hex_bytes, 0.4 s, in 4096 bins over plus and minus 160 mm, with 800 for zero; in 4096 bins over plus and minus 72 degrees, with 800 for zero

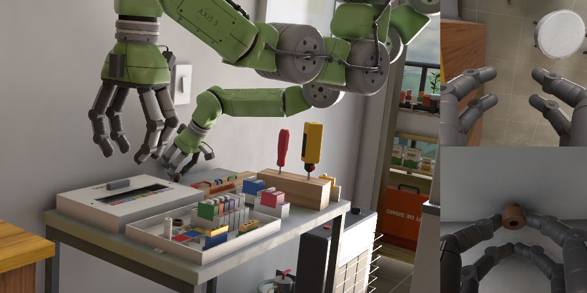R -102 440 1688, -40 87 30, -59 0 -81, 21, tips 18 -17 146, 18 19 146, -18 6 142, -18 -6 142. L -110 188 823, 0 100 0, 87 0 -50, 39, tips 18 28 146, 18 -27 146, -18 -27 146, -18 28 147. Base. Camera 1313, 2 21 98, 100 -8 0

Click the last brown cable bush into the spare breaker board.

7B181E732800800800F3E800800800800800800800800800800800800800800800800800800B1F800800800800800800800800800800800800800800800
